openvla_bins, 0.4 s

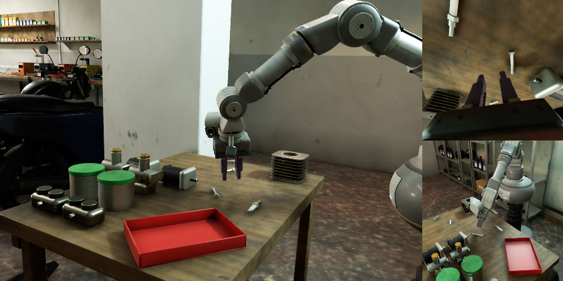R 58 96 999, 3 85 52, -99 9 -10, 31. Camera 356, 4 -98 -20

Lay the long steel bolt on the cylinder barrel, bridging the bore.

124 132 128 128 124 126 84
